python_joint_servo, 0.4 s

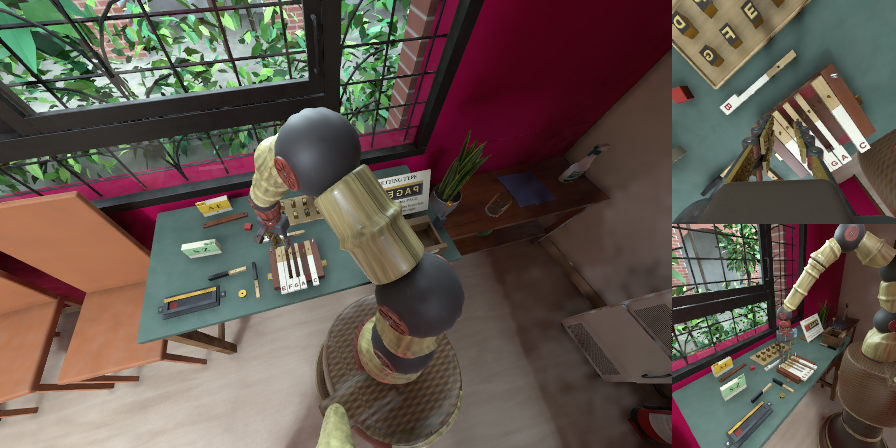R joints -15 10 39 98 0 34 65, 516 128 95, 0 0 -100, -77 -64 0, 32. Torso joints 247. Base. Camera 39 160 905, 47 -26 -84, -48 -88 0
arm.servo_j([-0.254, 0.173, 0.676, 1.703, 0.006, 0.586, 1.128])
arm.gripper.move(0.032)
torso.move(0.247)
base.move(0.000, 0.000, 0.000)

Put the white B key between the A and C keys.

arm.servo_j([-0.227, 0.320, 0.616, 1.526, -0.007, 0.672, 1.661])
